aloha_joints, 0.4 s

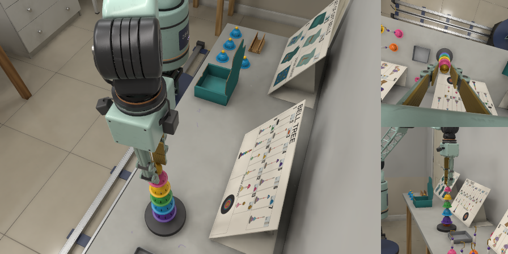R joints 64 51 51 0 78 -70, 465 -904 326, 0 0 -100, -10 99 0, 40. Torso joints 94. Base. Camera 679 -1186 935, -24 55 -80, 92 39 -1
[1.123, 0.891, 0.884, 0.002, 1.366, -1.224, 0.23, 0.094, 0.000, 0.000, 0.000]

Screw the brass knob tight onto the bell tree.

[1.122, 0.892, 0.882, 0.002, 1.370, -1.909, 0.23, 0.094, 0.000, 0.000, 0.000]
